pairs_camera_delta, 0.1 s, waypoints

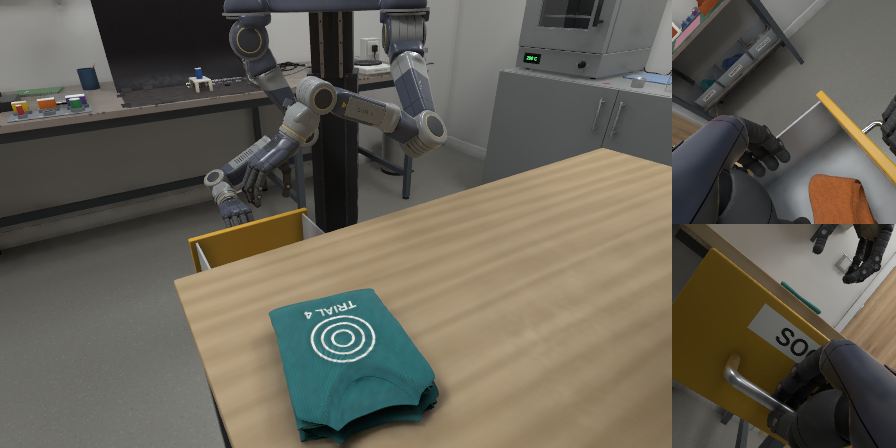R -226 49 1088, 33 94 -8, 37 -21 -91, 1, tips 16 40 124, 21 55 125, 4 56 125, -13 58 121, -27 57 109. L -146 -64 896, 1 87 49, 91 -22 36, 55, tips 15 -12 124, 21 -82 126, 4 -82 125, -13 -82 122, -28 -84 110. Base. Camera 1255, -2 -87 -49

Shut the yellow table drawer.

R: position x=+39 y=+29 z=-58 rotation rx=-0.1 ry=-0.3 rz=+0.3 grip=+1 thumb thumb_x=+4 thumb_y=+19 thumb_z=-7 index index_x=+0 index_y=-5 index_z=-2 middle middle_x=+0 middle_y=-2 middle_z=-1 ring ring_x=+0 ring_y=-3 ring_z=-1 little little_x=+1 little_y=-1 little_z=+0 | L: position x=+88 y=-31 z=-10 rotation rx=-1.2 ry=-6.6 rz=-1.4 grip=+1 middle middle_x=+0 middle_y=+0 middle_z=+0 ring ring_x=+0 ring_y=+1 ring_z=+0 little little_x=+0 little_y=+0 little_z=+0 | base forward=+0 left=+0 turn_left=+0.0
